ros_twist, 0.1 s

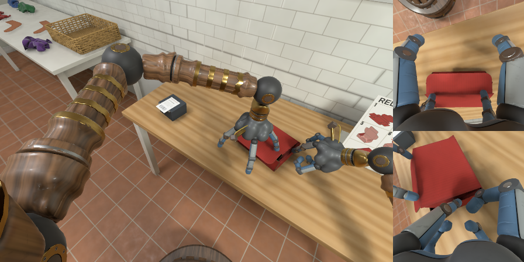R 618 -338 90, 50 53 -68, -19 -71 -68, 16, tips 0 -1 180, 34 0 132, -1 34 132, -34 0 132. L 576 -119 131, 1 0 -100, -5 100 0, 195, tips 0 109 179, 110 0 179, -4 -120 175, -109 1 179. Base. Camera 110 12 734, 65 11 -76, 17 -99 0

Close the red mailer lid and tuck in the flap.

right_twist: {linear: {x: 0.000, y: 0.000, z: 0.000}, angular: {x: 0.00, y: 0.00, z: 0.00}}
right_gripper: {position: 0.001}
right_thumb: {thumb_x: 0.000, thumb_y: 0.000, thumb_z: 0.000}
right_index: {index_x: 0.000, index_y: 0.000, index_z: 0.000}
right_middle: {middle_x: 0.000, middle_y: 0.000, middle_z: 0.000}
right_ring: {ring_x: 0.000, ring_y: 0.000, ring_z: 0.000}
left_twist: {linear: {x: 0.132, y: -0.115, z: 0.050}, angular: {x: 0.00, y: 0.00, z: 0.00}}
left_gripper: {position: 0.195}
left_thumb: {thumb_x: 0.000, thumb_y: 0.000, thumb_z: 0.000}
left_index: {index_x: 0.000, index_y: 0.000, index_z: 0.000}
left_middle: {middle_x: 0.022, middle_y: 0.058, middle_z: 0.024}
left_ring: {ring_x: 0.000, ring_y: 0.000, ring_z: 0.000}
cmd_vel: {linear: {x: 0.000, y: 0.000}, angular: {z: 0.00}}
